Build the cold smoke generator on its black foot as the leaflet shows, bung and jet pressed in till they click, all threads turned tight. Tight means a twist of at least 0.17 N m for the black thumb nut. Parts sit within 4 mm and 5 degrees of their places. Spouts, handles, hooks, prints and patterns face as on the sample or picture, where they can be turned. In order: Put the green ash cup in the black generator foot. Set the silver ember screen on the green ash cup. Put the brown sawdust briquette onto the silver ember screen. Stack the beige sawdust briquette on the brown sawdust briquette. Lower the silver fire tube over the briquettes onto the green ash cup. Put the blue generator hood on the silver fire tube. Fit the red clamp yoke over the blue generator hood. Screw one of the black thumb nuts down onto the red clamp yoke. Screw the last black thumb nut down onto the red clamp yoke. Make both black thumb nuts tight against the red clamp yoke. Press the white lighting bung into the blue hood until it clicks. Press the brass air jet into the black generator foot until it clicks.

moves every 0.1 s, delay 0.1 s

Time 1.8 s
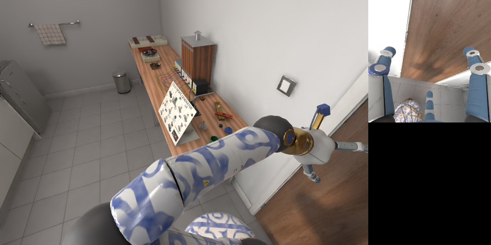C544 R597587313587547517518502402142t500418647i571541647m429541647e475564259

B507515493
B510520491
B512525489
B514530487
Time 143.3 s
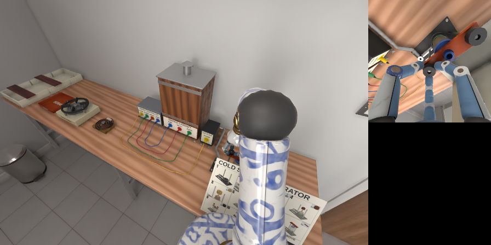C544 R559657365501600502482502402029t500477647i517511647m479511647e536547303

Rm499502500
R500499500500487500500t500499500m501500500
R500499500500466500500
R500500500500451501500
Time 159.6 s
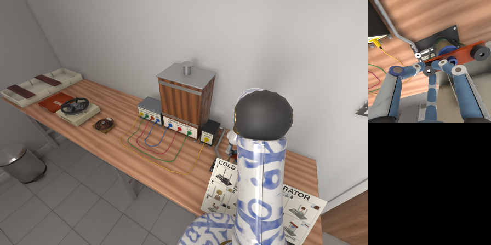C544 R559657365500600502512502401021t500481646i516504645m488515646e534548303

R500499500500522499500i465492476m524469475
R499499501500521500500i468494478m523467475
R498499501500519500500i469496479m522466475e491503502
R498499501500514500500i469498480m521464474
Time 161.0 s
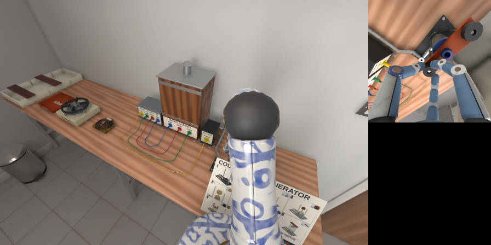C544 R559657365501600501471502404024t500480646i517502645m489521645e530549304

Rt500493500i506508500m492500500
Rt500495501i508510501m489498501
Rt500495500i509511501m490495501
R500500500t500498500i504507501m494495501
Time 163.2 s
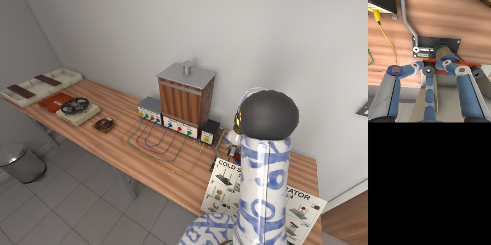C544 R559657366499600501558501419028t500478647i519511647m481511647e537547303

Ri495497500
Ri495497499
Rt500508497i493496496m510494496
Rt500518492i482489488m522487488
Rt500522489i477486484m527484483
R500499500501501500500i477487484
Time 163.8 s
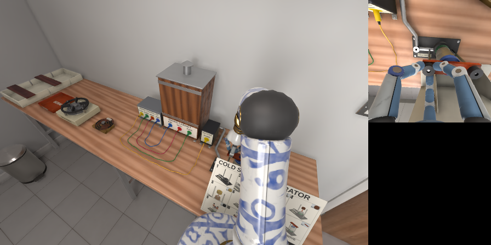C544 R559657366499600501558501418022t500480647i514508647m482510647e537547303

R500499500501507500500t500521489
R500499500500514500500i476487483m526484483
R500499500500518500500t500522489i475487483m526483482
R500499500500521500500m525481482
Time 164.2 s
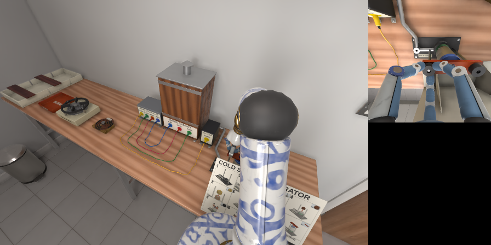C544 R559657366499600502549502413021t500481646i514507646m484512647e536547303

R500499500500522500500t500519490i476490485m522480484
R500499500500522499500i475492485
R500499500500522499500t500521489i471492482m523475481
R500499500500522500500t500524487i468492479m525472478
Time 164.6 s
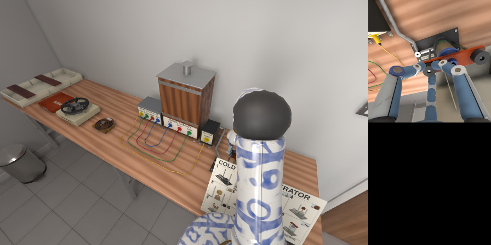C544 R559657366500600502520502402020t500482646i516504646m487515646e533548303

R500499500500522500500t500526485i464492476m525469475
R500499500500522500500i465494476m524467474
R498499500500520500500i467497479m523465475
R498498501500517500500i468499479m522464474e490502502
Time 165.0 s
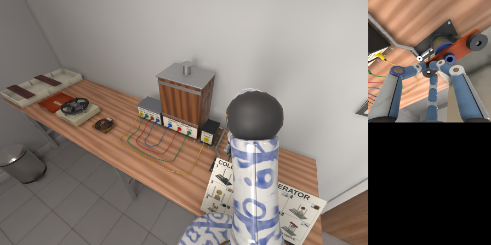C544 R559657365501600502483502401018t500483646i513500644m489518646e530548304

R497498501500510500500t501525485i468500480m521462475
Rt501525484i468501480m520461474
Rt501525484i468502481m519459474
hold
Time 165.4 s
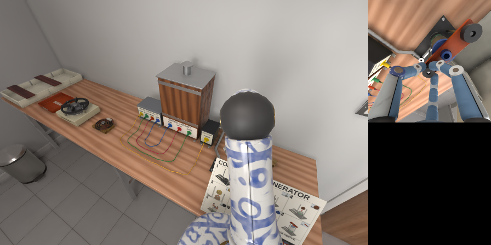C544 R559657365501600502471502404017t500483646i512500644m490518645e528549304

Rt501520489i475500486m521467477
Rt500507497i492499497m508491496
Rt500499500i501500500m500501500
Rt500498500i501501500m498500500
Rt500498500i500501499m497499500
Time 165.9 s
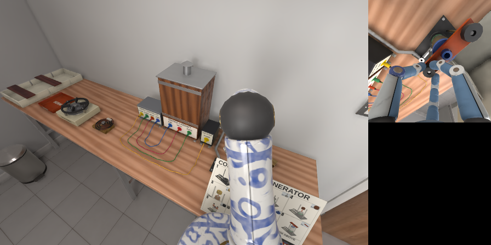C544 R559657365501600502471502404021t500482646i515500645m491521645e528549304

Rt500498500i499502499m496499500
R499500500t500494500i503506499m493500500
Rt500493500i508509500m489498501
Ri509511500m490495501
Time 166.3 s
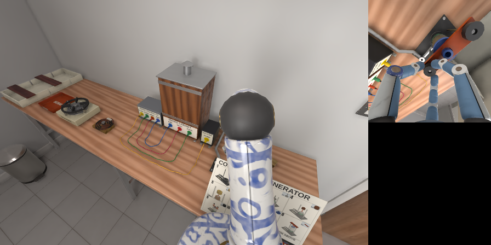C544 R559657366501600502471502404030t500476646i519505645m484520646e528549304

Rt500497501i506510502m493494501
Ri501505501
hold
hold
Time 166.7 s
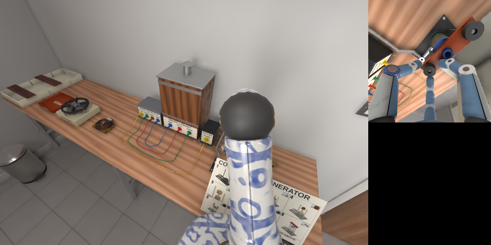C544 R559657366501600502472502404038t500473647i524513646m477514647e528549304

Rm500499500
hold
R500500500500497500500t500501500i499500501
R500500500500483500500t500504499i497499499m503497499
R500500500500468500500t500501500i499500500m501499500
R501499500500461500500
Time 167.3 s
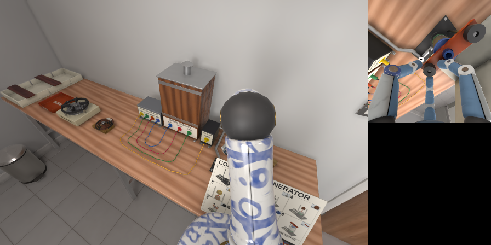C544 R559657366501600502482502402037t500474647i523513646m477513646e529549304

R500499500500460500500
R500500500500460500500
R500500500500463500500
R500500500500477501500
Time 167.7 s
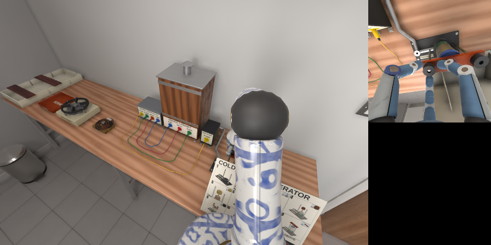C544 R559657366500600501546501411035t500475647i523513646m478513646e535548303

R500499500500491501500
R500499500500499500500
Rt500503500i499499500m502499500
Rt500505500i497498500m504498500
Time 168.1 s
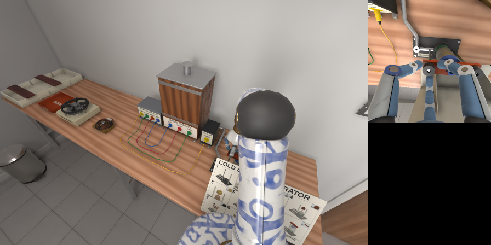C544 R559657366499600501558502419035t500475647i523513646m478513646e535547303

Rt500505500
Rt500505500i497498500m504498500
Rt500501500i497498501m504498500
Ri497498501m499500500
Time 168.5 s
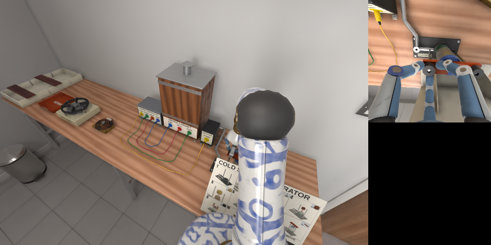C544 R559657366499600501558501418028t500479647i520511646m481511647e535547303

Ri496498500
Ri495497500m499500500
Ri495497500
Rt500502499i499500499m501500499
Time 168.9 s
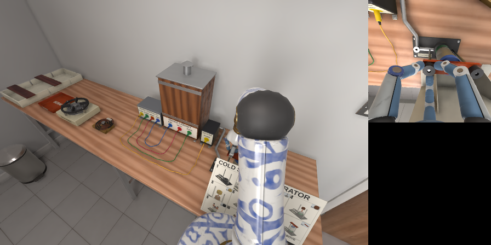C544 R559657366499600501558501418026t500479647i516509647m480511647e535547303

Rt500511496i489494494m512493495
Rt500519491i479488486m522487487
R500500499500501500500t500521490i476486484m524486486
R501499499500507500500
R501499500500514500500
R500499500500518500500t500522488i474486482m524484484
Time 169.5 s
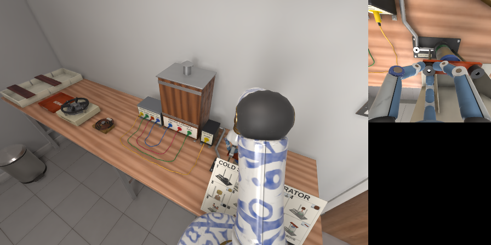C544 R559657365499600501554502416021t500481647i515507646m483511646e535547303

R500499500500521500500t500521489i475488483m523484485
R500499500500522500500t500519490i476490485m520483486
R500499500500522500500i476492485m519481486
R500499500500522500500t500521488i472492482m521478483
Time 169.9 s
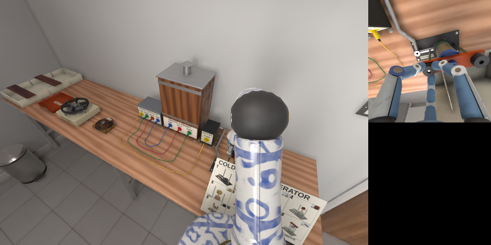C544 R559657366500600502524502403020t500482646i515504646m486515646e532548303

R500499500500522499500t500523487i469492480m523474481
R500499500500522499500t500525485i466492477m524471478
R499499499500521500500i466494477m523469477
R498499500500520500500i468497479m522467477
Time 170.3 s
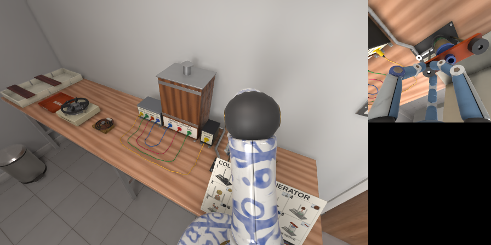C544 R559657366501600502495502400019t500483645i514500644m487517645e530549304

R498499500500517500500i469499480m521465477
R497498500500510500500t501524486i469501481m519463477
R497498501t501524486i468502481m518462477
R497498501500501500500t501525485i468503481m517461476
